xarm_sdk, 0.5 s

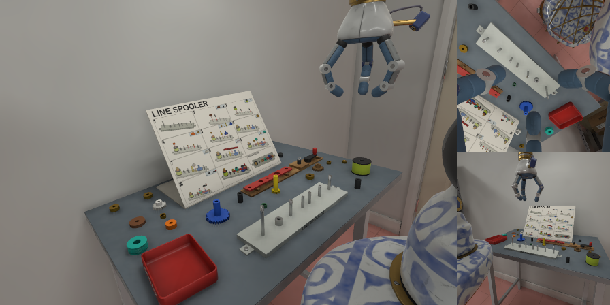R 235 -241 1106, 0 0 -100, 0 100 0, 61, tips 0 -42 145, 32 18 138, -32 18 138. Base. Camera 144 308 1185, 57 -75 -35, -81 -58 -8
arm.set_servo_cartesian([235.1, -240.5, 1106.2, 180.0, 0.0, -180.0])
arm.set_gripper_position(365)
arm.move_thumb(0.0, -42.4, 144.6)
arm.move_index(31.8, 18.2, 138.2)
arm.move_middle(-31.7, 18.2, 138.2)
base.move(0.0, 0.0, 0.0)

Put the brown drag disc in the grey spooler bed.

arm.set_servo_cartesian([235.0, -239.8, 1106.4, 180.0, 0.0, -180.0])
arm.set_gripper_position(279)
arm.move_thumb(0.0, -35.4, 139.6)
arm.move_index(27.7, 15.8, 135.6)
arm.move_middle(-27.7, 15.8, 135.6)
base.move(62.9, 1.5, 9.8)
